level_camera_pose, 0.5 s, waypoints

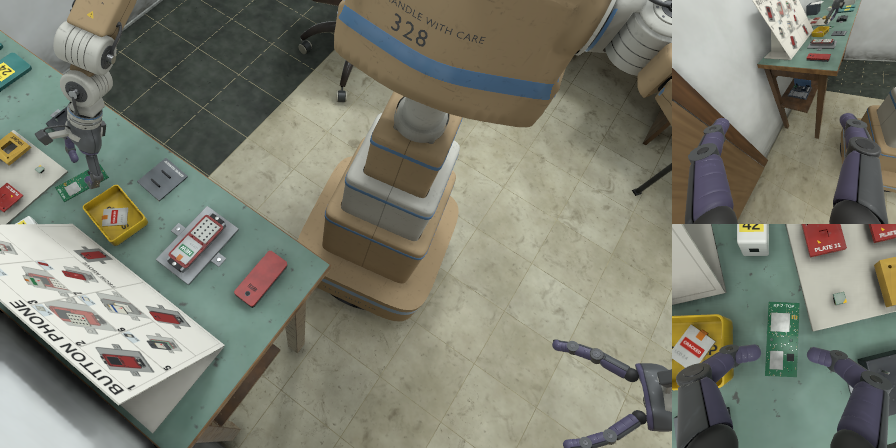R -487 921 518, -35 89 -28, -62 0 78, 48, tips 0 -33 130, 0 32 130. L 402 738 60, -89 45 7, 15 15 98, 126, tips 0 75 146, 0 -74 147. Base. Camera 951, 6 91 41, 100 -7 0
R378730379465589472438500578048t500500500i500500500 L601685265411545507515515598126t500500500i500500500 B500500500

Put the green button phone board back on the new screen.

R376730377464589472438500579049t500499500i500501500
